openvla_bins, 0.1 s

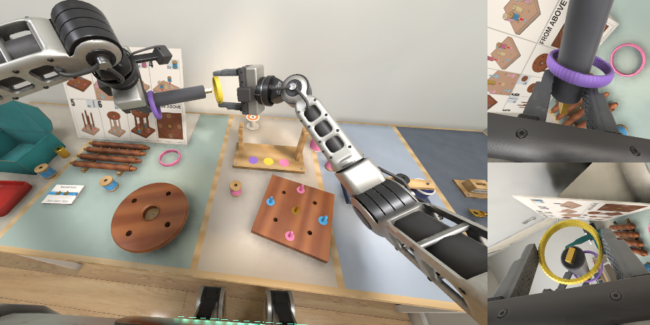R -63 -202 494, -88 -20 43, 9 82 57, 71. L -251 -154 447, -20 8 98, 26 96 -2, 33. Base. Head 3 50. Camera 456, 0 -64 -76

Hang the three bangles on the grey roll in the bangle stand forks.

115 132 125 128 128 128 156 128 128 128 128 128 128 0 128 128 128 128 128
